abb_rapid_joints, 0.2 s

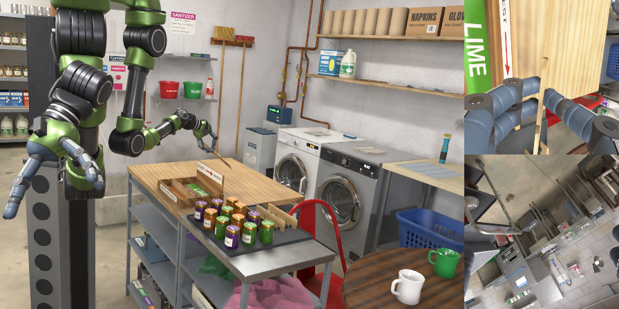R joints 59 12 135 -36 -111 -66, 287 -676 1304, 43 -70 -57, 88 19 43, 126, tips 0 -75 146, 12 74 147, -12 74 147. L joints 74 -19 123 -134 43 -55, 275 595 1089, 34 44 -83, 69 48 54, 0, tips 0 8 145, 12 -7 146, -12 -7 146. Torso joints 814. Base. Camera 651 -1230 1549, -14 96 -25, 98 17 8
T_ROB_R: MoveAbsJ [58.8,11.7,135.0,-35.7,-110.7,-65.9], vmax, fine, tool0;
T_ROB_R: g_MoveTo 126.1;
T_ROB_R: Set_thumb [0.0,-74.9,145.6];
T_ROB_R: Set_index [11.5,73.6,146.7];
T_ROB_R: Set_middle [-11.5,73.6,146.7];
T_ROB_L: MoveAbsJ [73.9,-19.5,123.4,-134.0,43.4,-55.3], vmax, fine, tool0;
T_ROB_L: g_MoveTo 0.0;
T_ROB_L: Set_thumb [0.0,7.7,144.6];
T_ROB_L: Set_index [11.5,-7.2,146.1];
T_ROB_L: Set_middle [-11.5,-7.3,146.2];
Set_torso [814.3];
Set_base [0.0,0.0,0.0];

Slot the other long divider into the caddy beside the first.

T_ROB_L: MoveAbsJ [76.7,-15.6,122.1,-148.0,53.7,-43.5], vmax, fine, tool0;
T_ROB_L: Set_thumb [0.0,-11.4,134.5];
T_ROB_L: Set_index [11.5,9.6,137.3];
T_ROB_L: Set_middle [-11.5,9.1,137.8];
Set_base [0.0,-0.1,0.0];
